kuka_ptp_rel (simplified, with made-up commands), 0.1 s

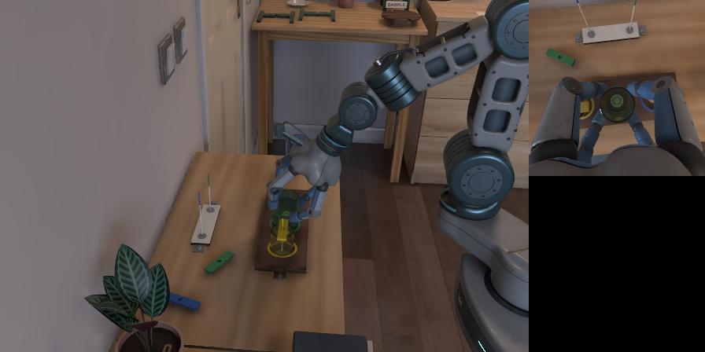R joints 64 -50 -11 142 1 20 136, 472 -239 77, 46 -13 -88, -79 -51 -34, 51, tips 0 -34 157, 35 0 157, 0 36 157, -35 0 157. Torso joints 513. Base. Camera 571 705 714, -5 -85 -52, -100 5 0

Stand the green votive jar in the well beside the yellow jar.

PTP_REL {A1 1.77, A2 -2.68, A3 1.50, A4 -0.66, A5 0.46, A6 -0.82, A7 0.68}
GRIP(35.6)
